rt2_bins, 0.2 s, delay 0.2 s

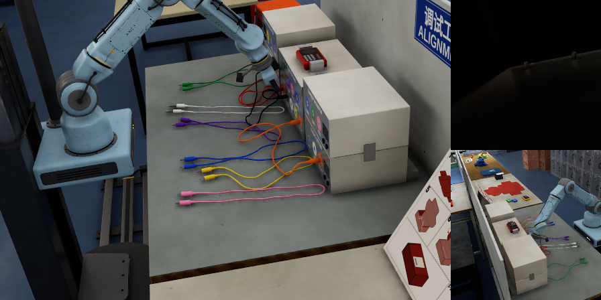R 677 117 59, 38 0 -93, -1 -100 0, 11. Base. Camera 380 -1637 889, 5 86 -51, 99 -13 -11

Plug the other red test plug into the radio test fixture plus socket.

0 127 128 128 128 128 128 255 128 128 128
